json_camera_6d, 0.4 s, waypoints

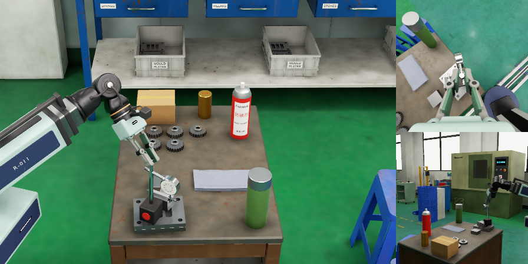R -129 74 1637, 51 85 14, -59 46 -67, 12. Base. Camera 1263, 1 -81 -58
{"arm": {"position": [-0.129, 0.074, 1.637], "rotation": [0.627, -0.260, -0.734, -0.585, 0.464, -0.665], "gripper": 0.012}, "base": [0.000, 0.000, 0.000]}

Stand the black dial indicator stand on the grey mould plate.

{"arm": {"position": [-0.137, 0.073, 1.641], "rotation": [0.631, -0.251, -0.734, -0.586, 0.465, -0.664], "gripper": 0.038}, "base": [0.000, 0.000, 0.000]}
